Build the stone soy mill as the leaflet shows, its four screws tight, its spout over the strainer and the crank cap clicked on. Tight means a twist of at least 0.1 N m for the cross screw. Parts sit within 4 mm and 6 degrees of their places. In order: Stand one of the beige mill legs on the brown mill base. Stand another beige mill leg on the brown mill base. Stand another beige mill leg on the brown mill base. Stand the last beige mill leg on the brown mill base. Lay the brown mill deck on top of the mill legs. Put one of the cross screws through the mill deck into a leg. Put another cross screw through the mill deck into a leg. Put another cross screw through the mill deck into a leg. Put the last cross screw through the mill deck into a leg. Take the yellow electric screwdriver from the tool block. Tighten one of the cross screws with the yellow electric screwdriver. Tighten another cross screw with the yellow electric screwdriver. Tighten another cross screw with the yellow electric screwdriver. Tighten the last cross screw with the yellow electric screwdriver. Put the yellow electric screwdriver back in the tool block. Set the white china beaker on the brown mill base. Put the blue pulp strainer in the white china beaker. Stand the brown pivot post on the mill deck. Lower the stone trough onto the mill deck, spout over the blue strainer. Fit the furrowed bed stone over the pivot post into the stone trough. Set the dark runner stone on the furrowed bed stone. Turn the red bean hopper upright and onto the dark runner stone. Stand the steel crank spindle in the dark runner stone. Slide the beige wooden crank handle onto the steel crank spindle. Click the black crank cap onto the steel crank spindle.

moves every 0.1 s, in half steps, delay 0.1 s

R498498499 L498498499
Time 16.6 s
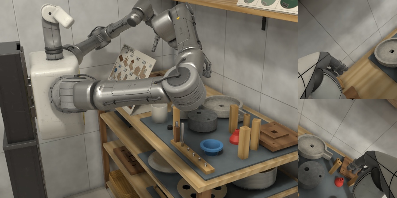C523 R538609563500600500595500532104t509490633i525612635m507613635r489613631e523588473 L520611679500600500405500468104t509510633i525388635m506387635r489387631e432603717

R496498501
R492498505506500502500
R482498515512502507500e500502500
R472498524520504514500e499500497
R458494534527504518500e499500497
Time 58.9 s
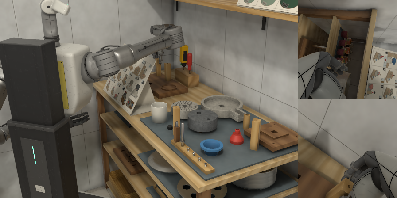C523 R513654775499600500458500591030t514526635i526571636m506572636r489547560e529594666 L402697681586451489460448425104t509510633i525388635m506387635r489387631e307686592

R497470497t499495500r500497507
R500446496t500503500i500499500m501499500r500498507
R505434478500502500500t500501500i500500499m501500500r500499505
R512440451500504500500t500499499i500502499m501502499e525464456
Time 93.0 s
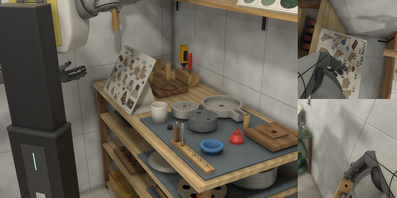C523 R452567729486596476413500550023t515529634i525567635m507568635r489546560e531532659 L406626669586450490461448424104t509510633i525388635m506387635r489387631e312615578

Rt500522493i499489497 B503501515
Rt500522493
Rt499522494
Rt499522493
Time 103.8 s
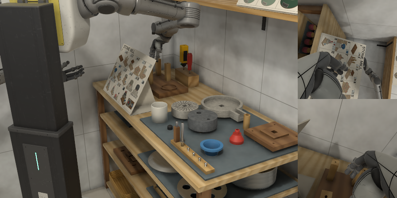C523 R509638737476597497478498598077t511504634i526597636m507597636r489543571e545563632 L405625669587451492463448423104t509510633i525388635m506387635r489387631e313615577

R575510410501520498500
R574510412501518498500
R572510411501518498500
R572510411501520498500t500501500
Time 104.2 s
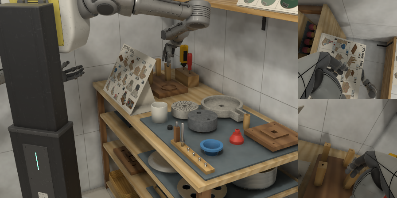C523 R525640719477597501493497600079t511503634i526598636m507598635r489543571e552559613 L405625669587451492463448423104t509510633i525388635m506387635r489387631e313615577

R572510411499520497500
R571508413499520497500
R572508411499520497500
R571508410498520499500
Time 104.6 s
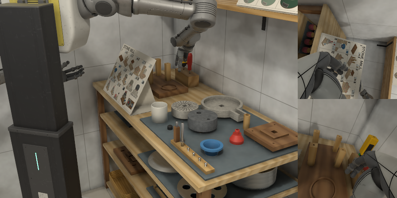C523 R541642701479598505507496600079t511503634i526598636m507598635r489543571e554555594 L405625669587451492463448423104t509510633i525388635m506387635r489387631e313615577

R571508410498520499500
R570508412499520497500
R568508411499520497500
R569506409499520497500
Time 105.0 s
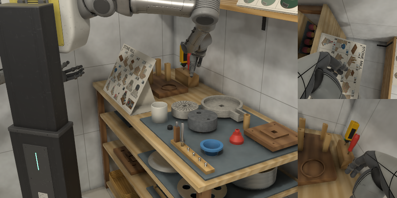C523 R556644683481598507522497598079t511503634i526598636m507598635r489543571e553550580 L405625669587451492463448423104t509510633i525388635m506387635r489387631e313615577

R569506409499520497500
R569506409496520498500
R569506409496520498500
R569506409497522496500
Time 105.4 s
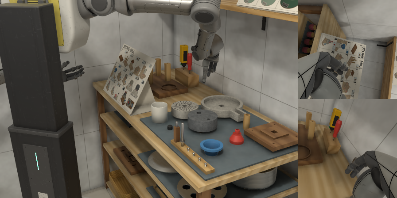C523 R571646664484598509536498593079t511503634i526598636m507598635r489543571e551545568 L405625669587451492463448423104t509510633i525388635m506387635r489387631e313615577

R567506408497522496500
R565504408495522497500
R567504408495522497500
R567504408495522497500
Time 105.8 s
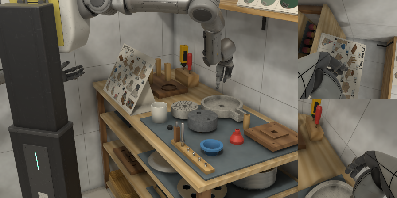C523 R586647645487599509550499587079t511503634i526598636m507598635r489543571e548542559 L405625669587451492463448423104t509510633i525388635m506387635r489387631e313615577

R565506408495522497500
R563504407495522497500
R563504407495522497500
R563504407495520497500
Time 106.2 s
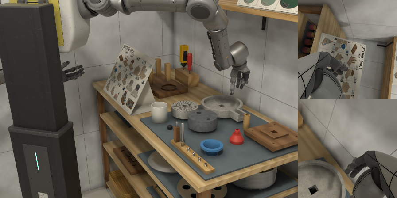C523 R600648625489599507563501578079t511503634i526598636m507598635r489543571e546540554 L405625669587451492463448423104t509510633i525388635m506387635r489387631e313615577

R562504406495522497500
R561506408493522496500
R560508405493522496500
R559508407493522496500
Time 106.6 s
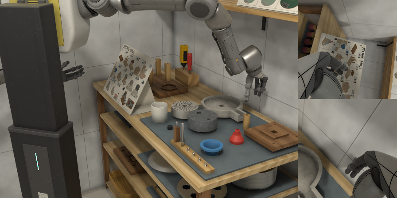C523 R616650603492600505575503566079t511503634i526598636m507598635r489543571e546539553 L405625669587451492463448423104t509510633i525388635m506387635r489387631e313615577

R557510406493524496500
R557516406491524495500
R555524405491522495500
R548536415493520496500
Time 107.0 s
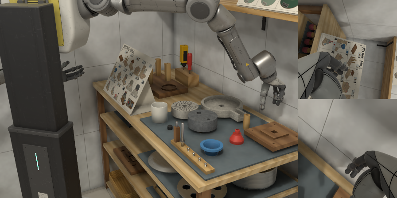C523 R628653583494600501585504552079t511503634i526598636m507598635r489543571e547545556 L405625669587451492463448423104t509510633i525388635m506387635r489387631e313615577

R538546430494518499500
R522550457495512497500
R509544482
R500528496
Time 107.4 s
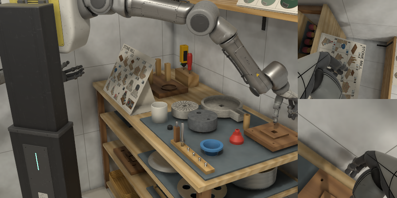C523 R636663570495600498590505542079t511503634i526598636m507598635r489543571e547559559 L405625669587451492463448423104t509510633i525388635m506387635r489387631e312615577

hold
hold
R496498500
hold
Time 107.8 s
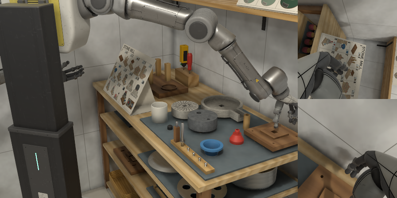C523 R636665569496600498590505542079t511503634i526598636m507598635r489543571e547561560 L405625669587451492463448423104t509510633i525388635m506387635r489387631e313615577

hold
hold
R495496502
hold
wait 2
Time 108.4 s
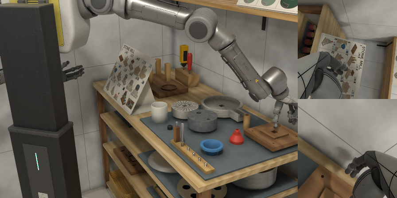C523 R636665570496600498590505542079t511503634i526598636m507598635r489543571e546561560 L405625669587451492463448423104t509510633i525388635m506387635r489387631e313615577

R496518500
R496536500499500502500
R495544502
R496536503i500499500m500498500
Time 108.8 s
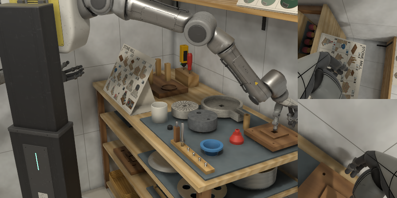C523 R635669569495600498590506542079t511503634i526598636m507598635r489543571e546566561 L405625669587451492463448423104t509510633i525388635m506387635r489387631e313615577

R496522503t501504500i500496500m500495500
R497506501
Ri500496500m500495500
R496498500t500499500i500496500m500495500
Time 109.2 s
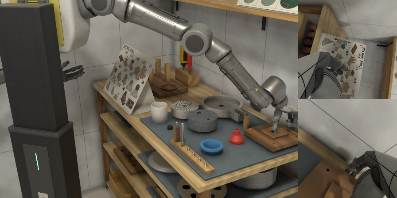C523 R636675570495600497590506542074t511505634i526595636m507595636r489543571e544575565 L405625669587451492463448423104t509510633i525388635m506387635r489387631e313615577

Ri500496500m500500499
Rt500506500i500499500m500498499
Rt501519500i499494500m500493499r500500497
Rt502530497i499489499m500487498
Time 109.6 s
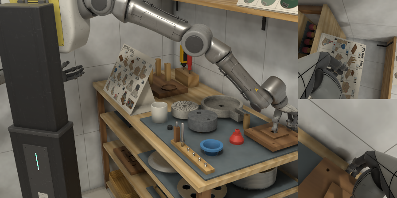C523 R636675570495600497590506542072t511505634i526593636m507593635r489543571e544575565 L405625669587451492463448423104t509510633i525388635m506387635r489387631e313615577

Rt502531496i499487499m499486498r500500497
Rt502531496i499485499m499484498r500500497
R497494501t502530496r500500497
R495470504t502530496r500500497
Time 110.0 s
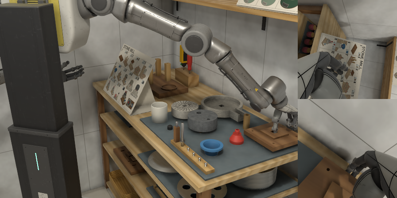C523 R635675569494600497590506542069t512508634i525593635m507593635r489543567e544575565 L405625669587451492463448423104t509510633i525388635m506387635r489387631e313615577

R493442510t502530496i499485499r500501497
R483416529501498498500t501530496r500501497
R466410554500494500500t501530496r500501497
R456418578499490502500t501530496r500501497
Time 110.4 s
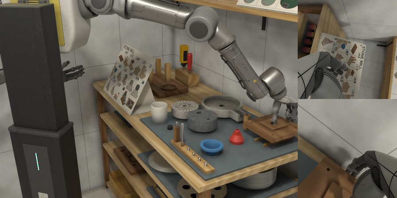C523 R633661575496600498590505544069t512508634i525593635m507593635r489544563e547553556 L405625669587451492463448423104t509510633i525388635m506387635r489387631e313615577

R449434591499490502500t501530496
R444450597501488503500t501530496r500501499
R443460599501486503500t501530496r500502499
R442466601501486503500t501530496
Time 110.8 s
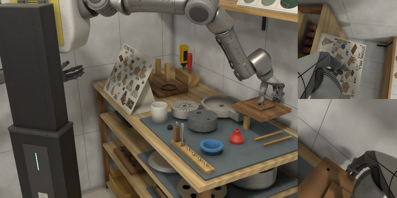C523 R624651593496600497586505550069t512508634i525593635m507593635r489545561e546543552 L405625669587450492463448423104t509510633i525388635m506387635r489387631e313615577

R440470600501486503500t501530496
R440474600501486503500t501530496
R439478601502486501500t501530496
R437480600502484501500t501530496
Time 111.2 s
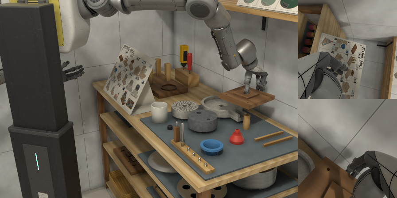C523 R613646614496600496581505559069t512508634i525593635m507593635r489547560e546538552 L405625669587451492463448423104t509510633i525388635m506387635r489387631e313615577

R436482598499484502500t501530496e514494534
R438484599499484502500t501530496e515498537
R438484599501482503500t500530496e513508536
R437486598501482503500t500530496e513520531
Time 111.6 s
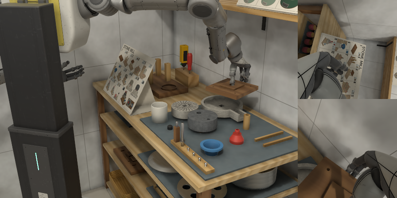C523 R599644637496600496572505569069t512508634i525593635m507593635r489547560e548540559 L405625669587451492463448423104t509510633i525388635m506387635r489387631e313615577

R437486596499482502500t500530496e511522535
R435488597500482500500t500530496e513530540
R433488596500480500500t500530496
R433488596500480500500t500530496
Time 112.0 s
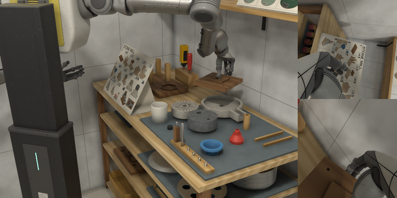C523 R586642658497600495563505578069t512508634i525593635m507593635r489547560e551546566 L405625669587451492463448423104t509510633i525388635m506387635r489387631e312615577

R431490595499480502500t500530496
R431490595499480502500t500530496
R431488595502478501500t500530496m500484497
R432490593502478501500t500530496
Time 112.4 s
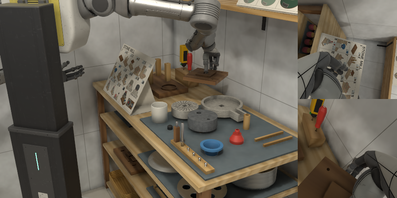C523 R574641676497600495552506585069t512508634i525593635m507593635r489547560e552554574 L405625669587451492463448423104t509510633i525388635m506387635r489387631e313615577

R430490592500478500500t500530496
R429490591500478500500t500530496
R429490591499476502500t500530496
R429490591499476502500t500530496
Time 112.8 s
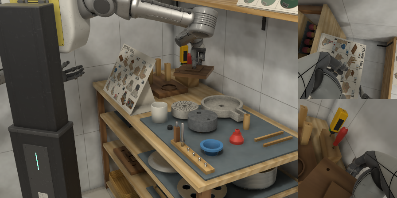C523 R558640698498600494535506594069t512508634i526593635m507593635r489547560e552565591 L405625669587451492463448423104t509510633i525388635m506387635r489387631e313615577

R427488591500476500500t500530496
R425490590500474500500t500530496e488522586
R426490588500472500500t500530496e485516587
R423488589500472500500t500530496i499485499e480514591
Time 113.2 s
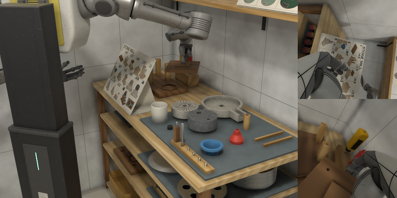C523 R545639715499600494519506598069t512508634i526593635m507593635r489547560e550570604 L405625669587451492463448423104t509510633i525388635m506387635r489387631e313615577

R421488588500472500500t499530496
R421488588500472500500t499530496
R422490586500470500500t499530496
R421490583500470500500t499530496
